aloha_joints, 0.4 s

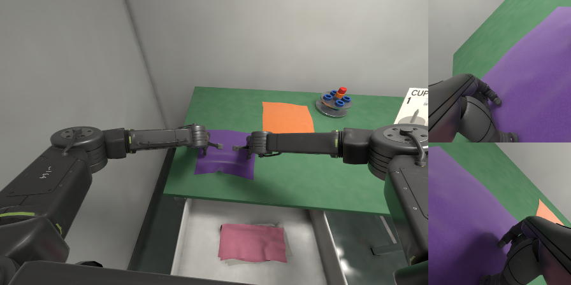R joints 82 29 -115 92 -142 55 -89, 570 -103 863, -1 -1 -100, 100 -2 -1, 30, tips 13 10 105, 12 69 105, 5 36 62, -8 34 55, -18 33 50. L joints 70 29 -97 90 34 -61 78, 576 81 863, -1 0 -100, -100 2 1, 30, tips 12 -10 104, 12 -69 105, 5 -37 62, -8 -34 56, -18 -33 50. Torso joints 776. Base. Head 5 50. Camera 132 7 1441, 64 6 -77, 9 -100 0
[1.216, 0.505, -1.694, 1.564, 0.598, -1.062, 1.367, 0.37, 0.012, -0.010, 0.104, 0.012, -0.069, 0.105, 0.005, -0.037, 0.062, -0.008, -0.034, 0.056, -0.018, -0.033, 0.050, 1.427, 0.507, -1.999, 1.611, -2.474, 0.968, -1.554, 0.37, 0.013, 0.010, 0.105, 0.012, 0.069, 0.105, 0.005, 0.036, 0.062, -0.008, 0.034, 0.055, -0.018, 0.033, 0.050, 0.776, 0.000, 0.000, 0.000, 0.088, 0.873]

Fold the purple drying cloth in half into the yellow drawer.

[1.208, 0.498, -1.695, 1.546, 0.594, -1.052, 1.365, 0.38, 0.012, -0.010, 0.104, 0.012, -0.069, 0.105, 0.005, -0.037, 0.063, -0.008, -0.034, 0.056, -0.018, -0.033, 0.049, 1.417, 0.500, -2.001, 1.594, -2.478, 0.958, -1.554, 0.37, 0.013, 0.010, 0.104, 0.012, 0.069, 0.105, 0.005, 0.036, 0.062, -0.008, 0.034, 0.055, -0.018, 0.033, 0.050, 0.775, 0.000, 0.000, 0.000, 0.088, 0.873]
